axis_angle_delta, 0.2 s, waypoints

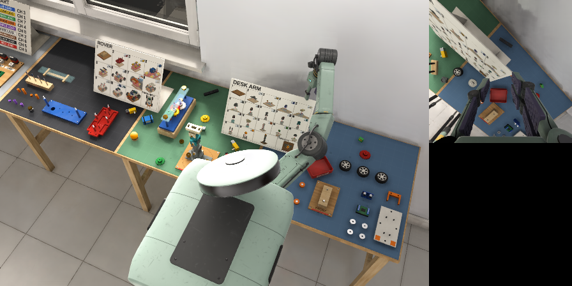R 831 -96 331, 7 8 -99, 70 -71 0, 43. Base. Camera -419 -221 1669, 51 26 -82, 41 -91 -3

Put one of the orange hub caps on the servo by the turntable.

position: 0.0 0.0 0.0; rotation: -0.15 -0.12 0.98 0.1
base: 0.0 -0.7 0.0
